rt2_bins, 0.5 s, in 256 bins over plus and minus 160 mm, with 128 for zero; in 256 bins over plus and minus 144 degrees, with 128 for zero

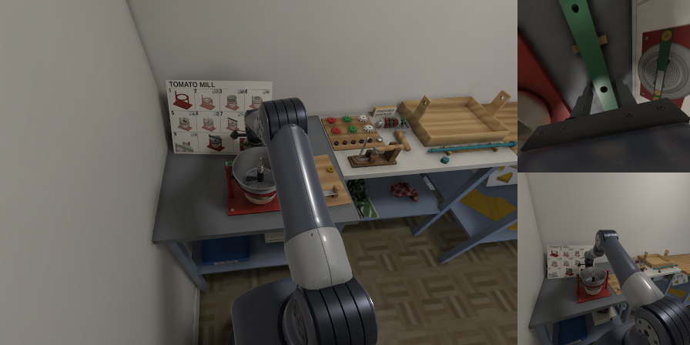R 675 4 19, 1 -1 -100, 99 -11 1, 44. Base. Head -12 51. Camera 17 137 777, 61 -13 -78, -21 -98 0

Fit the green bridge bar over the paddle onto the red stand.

0 128 128 127 128 128 128 255 128 128 128 128 128
